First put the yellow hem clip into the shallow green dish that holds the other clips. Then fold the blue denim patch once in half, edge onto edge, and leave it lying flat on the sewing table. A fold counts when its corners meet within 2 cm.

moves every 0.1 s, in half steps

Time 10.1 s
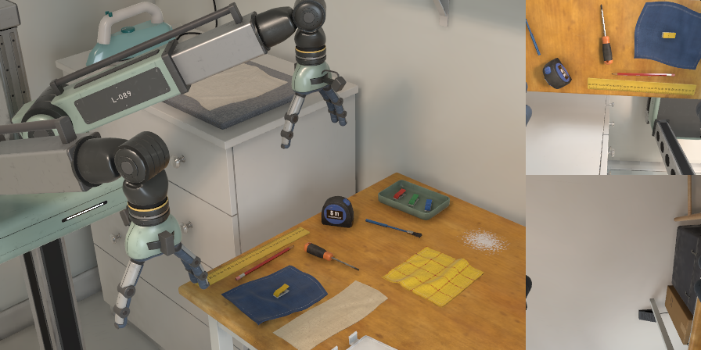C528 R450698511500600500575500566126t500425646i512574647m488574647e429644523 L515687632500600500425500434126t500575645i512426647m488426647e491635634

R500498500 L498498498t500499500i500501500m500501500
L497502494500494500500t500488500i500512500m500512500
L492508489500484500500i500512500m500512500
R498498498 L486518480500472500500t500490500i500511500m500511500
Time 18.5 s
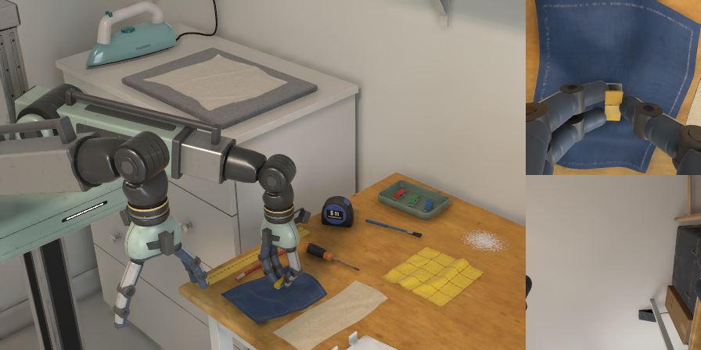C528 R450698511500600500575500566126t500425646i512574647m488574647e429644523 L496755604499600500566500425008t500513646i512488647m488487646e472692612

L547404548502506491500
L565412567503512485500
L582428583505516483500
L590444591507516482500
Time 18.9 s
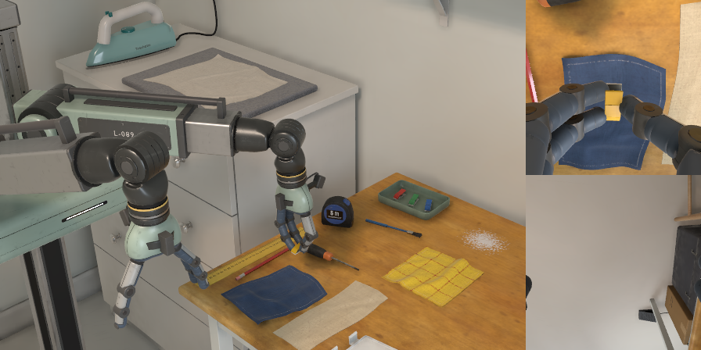C528 R450698511500600500575500566126t500425646i512574647m488574647e429644523 L507742615507600501561497421008t500513646i512488647m488487646e477681619

L595458597507516480500
L597470598509516480500
L600482600508516478500
L600490600511516480500
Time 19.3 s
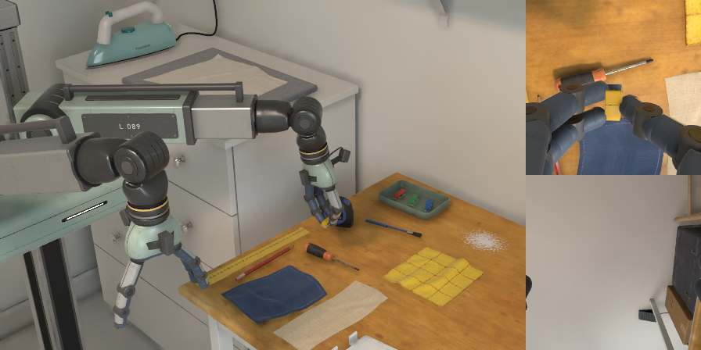C528 R450698511500600500575500566126t500425646i512574647m488574647e429644523 L524737631518598504553494416008t500513646i512488647m488487646e487677630

L600494600511516480500
L600496600511516480500
L600498600511516480500
L598500600509516480500
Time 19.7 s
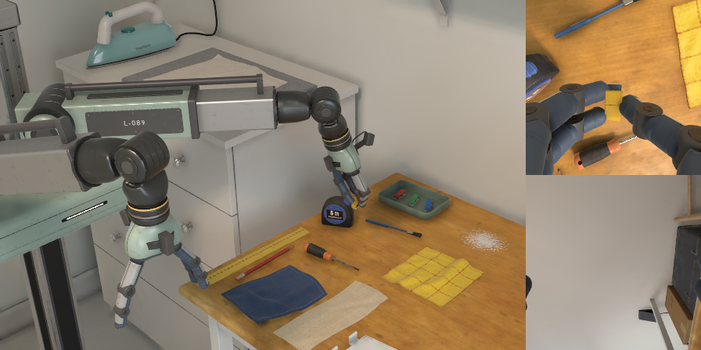C528 R450698511500600500575500566126t500425646i512574647m488574647e429644523 L541737648529595507544493411008t500513646i512488647m488487646e496678642

L598502600510518478500
L598506600510518478500
L600514600509516482500
L597522598508510486500
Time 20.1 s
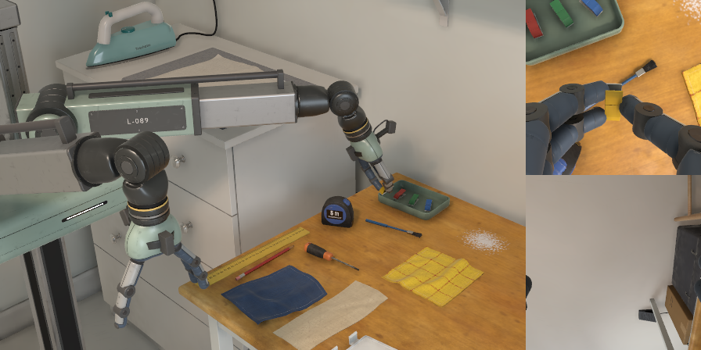C528 R450698511500600500575500566126t500425646i512574647m488574647e429644523 L557738664540591508535493406008t500513646i512488647m488487646e506681655

L595532595504506491500
L587540588505504493500
L573538574503504493500
L555532557
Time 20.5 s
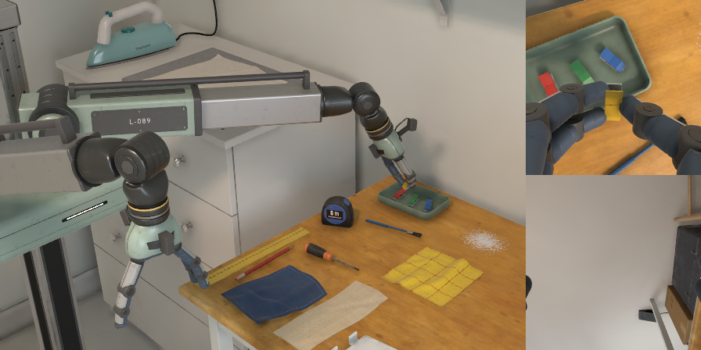C528 R450698511500600500575500566126t500425646i512574647m488574647e429644523 L572745678543590509532494405008t500513646i512488647m488487646e519687667

L532518533501502496500
hold
L505500503
L500498500
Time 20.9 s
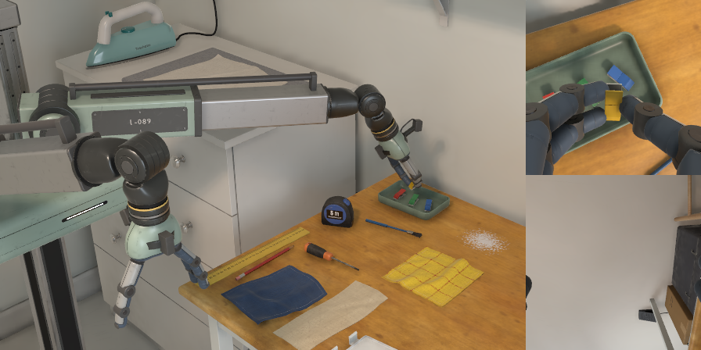C528 R450698511500600500575500566126t500425646i512574647m488574647e429644523 L575747681545589509531494405008t500513646i512488647m488487646e523690671

hold
hold
L497510496
L495526495500500498500
L495542493
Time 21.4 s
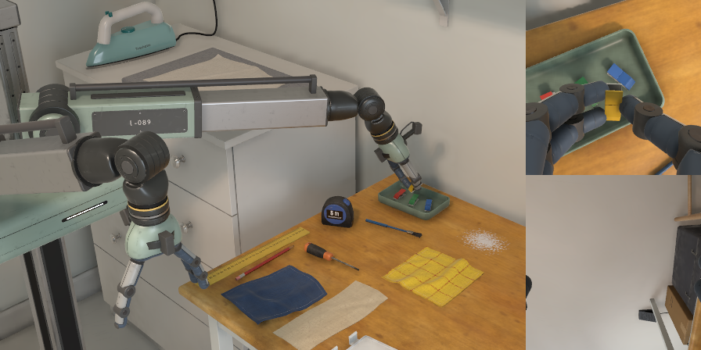C528 R450698511500600500575500566126t500425646i512574647m488574647e429644523 L575749681545589509531494405008t500513646i512488647m488487646e523692671

L495548495497500496500
L495548495
L497542496
L498534498
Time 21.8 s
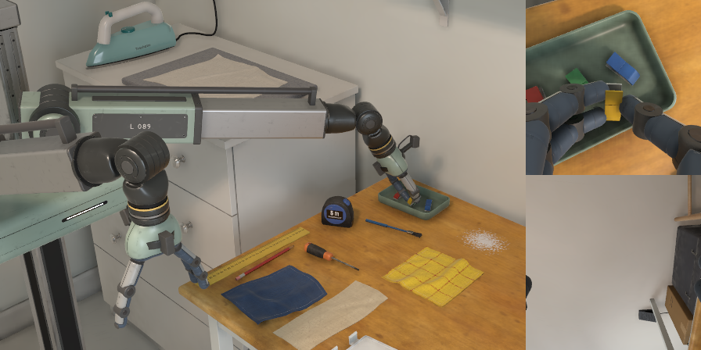C528 R450698511500600500575500566126t500425646i512574647m488574647e429644523 L574758681546588508531492405008t500513646i512488647m488487646e521699671

L500522498
hold
L498504498t500493497i500506498m500505498
Lt500497499i500502499m500502499
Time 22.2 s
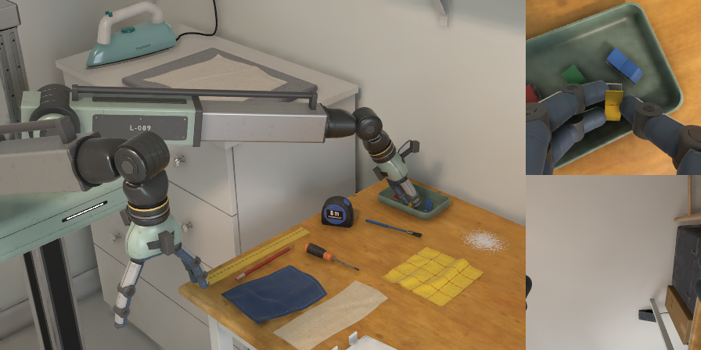C528 R450698511500600500575500566126t500425646i512574647m488574647e429644523 L574760680546588508531492405008t500513646i512488647m488487647e522702671

Lt500501500i500499500m500499500
Lt500503500i500497500m500497500
Lt500505500i500495500m500495500
Li500496500m500496500
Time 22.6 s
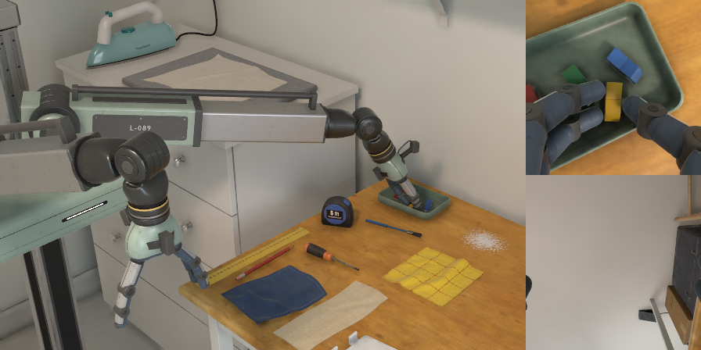C528 R450698511500600500575500566126t500425646i512574647m488574647e429644523 L574760680546588508531492405016t500517646i512484647m488484647e521702671

Lm500498500
hold
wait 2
L496478499
L491456496t500505500i500494500m500495500
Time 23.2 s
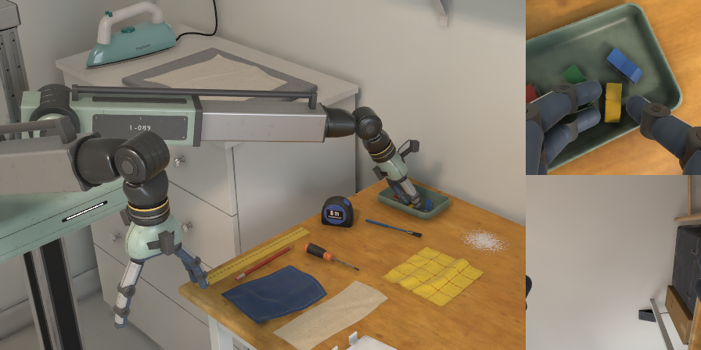C528 R450698511500600500575500566126t500425646i512574647m488574647e429644523 L574759680546588508531492405019t500519646i512483647m488482647e521701671

L479430486502502502500t500511500i500488500m500489500
L464416470503506504500
L447412453507516507500m500493500
L430422438510526512500
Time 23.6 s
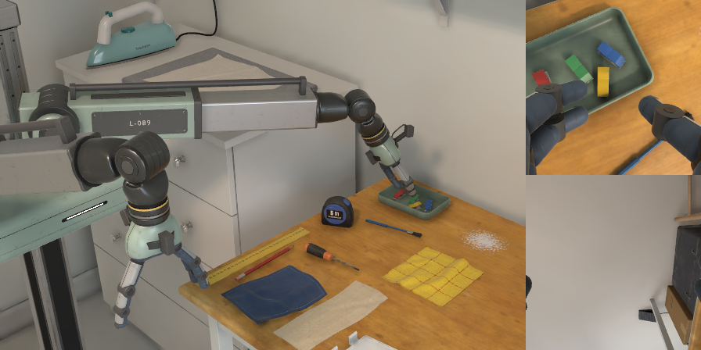C528 R450698511500600500575500566126t500425646i512574647m488574647e429644523 L568746675545589508527495404040t500529646i512471647m488472647e517691667

L417434422513532516500
L409446413513534516500
L407462413511534516500
L407472415509536517500
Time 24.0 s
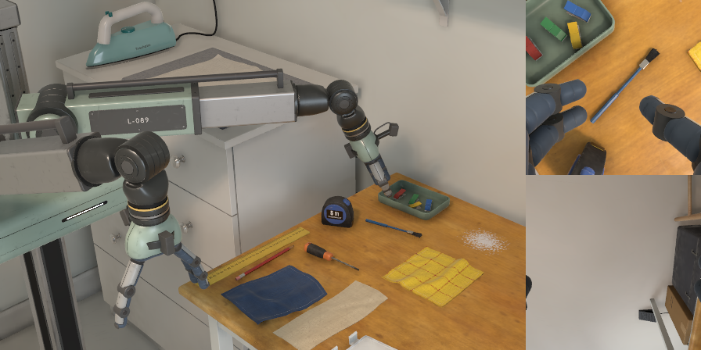C528 R450698511500600500575500566126t500425646i512574647m488574647e429644523 L553738662538592507508504400041t500530646i512471647m488471647e506681656

L405484414509538517500
L402490410509540517500
L398494407507542517500
L396496407507542517500
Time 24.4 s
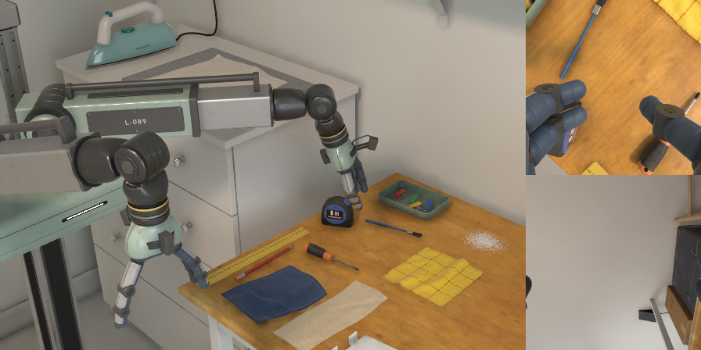C528 R450698511500600500575500566126t500425646i512574647m488574647e429644523 L537736647530595504484509402041t500530646i512471647m488471647e495678646

L395498405507542517500
L395498405507540517500
L395498403508540519500
L395498405508540519500
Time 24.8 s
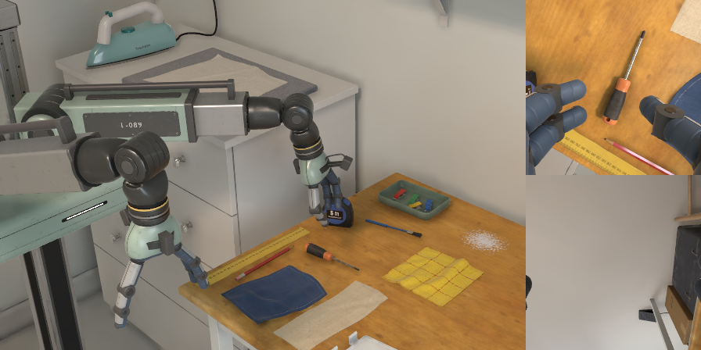C528 R450698511500600500575500566126t500425646i512574647m488574647e429644523 L519737631522598502461511408041t500530646i512471647m488471647e482677634

L398500407508542519500
L400504410507542517500
L400512410505540515500
L400522410503538516500
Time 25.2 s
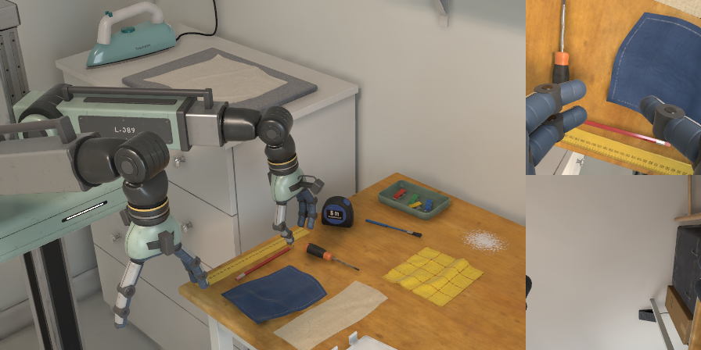C528 R450698511500600500575500566126t500425646i512574647m488574647e429644523 L503738616513599502440510421041t500530646i512471647m488471647e471677623

L400532410501536514500
L403540412501536514500
L405546416501536514500
L412546420501534514500
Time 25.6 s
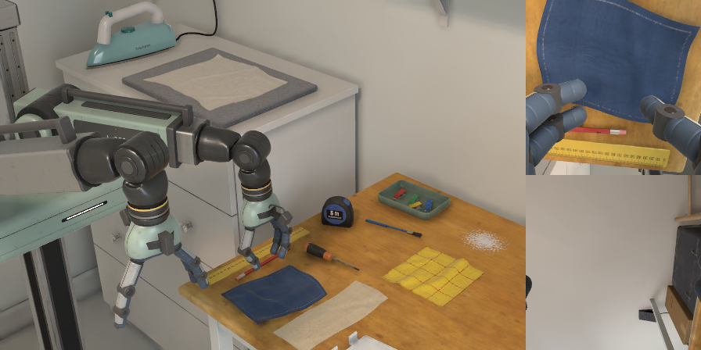C528 R450698511500600500575500566126t500425646i512574647m488574647e429644523 L486745602506600501424505435041t500530646i512471647m488471647e461682612

L425540432498530513500
L441530446498524511500
L461518466
hold
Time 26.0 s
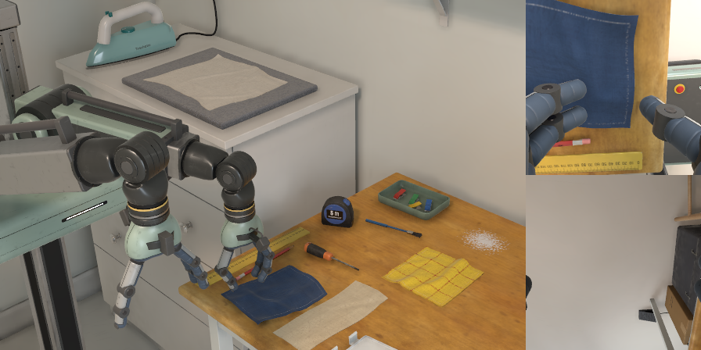C528 R450698511500600500575500566126t500425646i512574647m488574647e429644523 L477750593501600500417501445041t500530646i512471647m488471647e455686605

L493502495
L500500498500500500500
L500498500
L500498500
L500508500
